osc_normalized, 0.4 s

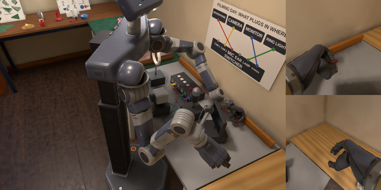R 443 -330 318, 24 35 -90, 82 -57 0, 29, tips 15 25 124, 23 69 126, 6 69 125, -10 40 66, -21 39 60. L 640 142 33, 29 -42 -86, -87 -48 -6, 1, tips 18 -35 106, 19 -56 108, 7 -45 65, -10 -42 58, -22 -42 52. Base. Camera 277 -804 1011, -19 72 -67, 97 24 -1

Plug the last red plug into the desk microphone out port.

[0.000, 0.000, 0.000, 0.000, 0.000, 0.000, 0.39, 0.000, 0.000, 0.000, 0.000, 0.000, 0.000, 0.000, 0.000, 0.000, 0.000, 0.000, 0.000, 0.000, 0.000, 0.000, 0.001, -0.001, 0.055, 0.000, 0.000, 0.000, 0.99, 0.004, -0.007, -0.009, 0.006, 0.007, -0.009, 0.000, 0.000, -0.006, 0.002, -0.009, -0.011, 0.000, 0.000, 0.000, 0.000, 0.000, 0.000]
